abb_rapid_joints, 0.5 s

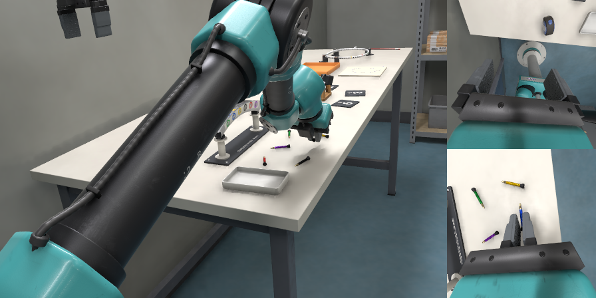R joints -9 61 77 -75 16 -113, 891 -99 43, 63 9 -77, 8 -100 -6, 8. L joints -12 18 90 -20 77 17, 576 296 347, 0 0 -100, 0 -100 0, 94. Camera -44 -488 415, 75 55 -37, 55 -83 -10
T_ROB_R: MoveAbsJ [-8.8,60.5,76.9,-74.7,16.2,-113.1], vmax, fine, tool0;
T_ROB_R: g_MoveTo 8.4;
T_ROB_L: MoveAbsJ [-11.7,17.7,89.8,-20.1,77.5,17.0], vmax, fine, tool0;
T_ROB_L: g_MoveTo 94.0;

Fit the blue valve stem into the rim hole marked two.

T_ROB_R: MoveAbsJ [-13.7,57.8,68.9,-27.3,24.1,-138.2], vmax, fine, tool0;
T_ROB_R: g_MoveTo 0.0;
